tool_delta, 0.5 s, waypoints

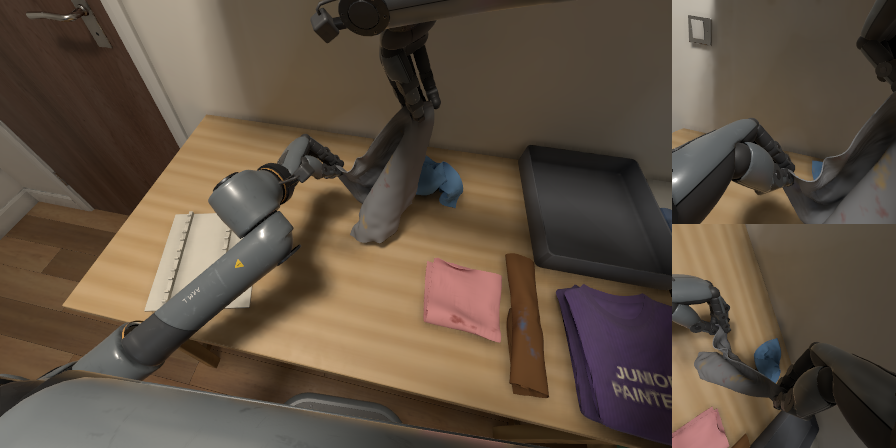R 118 276 399, 44 84 -33, -1 37 93, 0, tips 16 40 124, 24 51 125, 6 50 126, -13 48 121. L -1 416 424, 72 63 30, 23 20 -95, 0, tips 15 -39 124, 24 -51 125, 6 -52 125, -13 -48 121. Base. Head 8 55. Camera 580, 0 82 57, 100 0 0

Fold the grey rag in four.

R490504513484513507500t502515495i499491497m500493496r500500500 L507480474493478516501t503483494i499510496m500505497r500500500 B500500500
